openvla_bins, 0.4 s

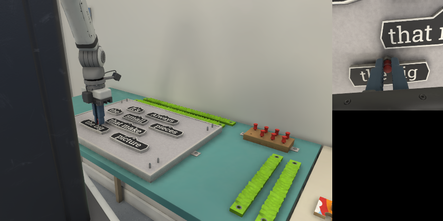R -238 34 860, 1 93 36, 77 23 -60, 12. Base. Camera 1183, 0 -93 -36

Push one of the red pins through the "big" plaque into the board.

128 128 128 128 128 128 60 128 128 128
